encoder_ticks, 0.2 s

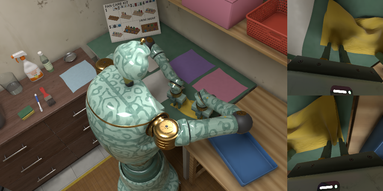R joints 93 31 -116 111 -129 78 -131, 405 -128 24, 1 -1 -100, 25 -97 1, 24. L joints 91 16 -115 111 -130 79 -89, 361 36 22, 0 -1 -100, 24 -97 1, 26. Torso joints 303. Base. Camera -164 -615 1237, 27 56 -79, 80 -59 -14
3103,2405,730,3315,582,2931,555,24,3085,2231,735,3306,570,2942,1038,26,303,0,0,2048

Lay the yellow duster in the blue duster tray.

3104,2418,727,3315,585,2926,545,37,3089,2242,727,3321,562,2943,1044,40,303,0,0,2048
